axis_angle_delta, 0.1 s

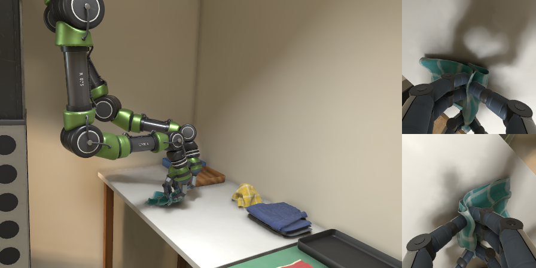R 451 -81 850, -9 39 -92, -65 67 35, 0, tips 0 -10 145, 12 5 146, -12 6 147. L 504 -26 848, -36 10 -93, 66 -68 -33, 0, tips 0 8 142, 12 -9 145, -12 -9 144. Base. Camera -37 -1337 1376, 42 89 -20, 91 -42 6

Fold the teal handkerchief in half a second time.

right position: 0.9 -1.1 -1.2; rotation: 0.89 0.46 -0.03 0.9; thumb: 0.0 2.3 -1.2; index: 0.0 -1.7 -0.9; middle: 0.0 -1.9 -1.0
left position: 1.0 -1.0 -1.2; rotation: 0.77 0.63 -0.08 0.6; thumb: 0.0 -1.8 -1.0; index: 0.0 1.5 -0.7; middle: 0.0 1.4 -0.7
base: 0.0 0.0 0.0
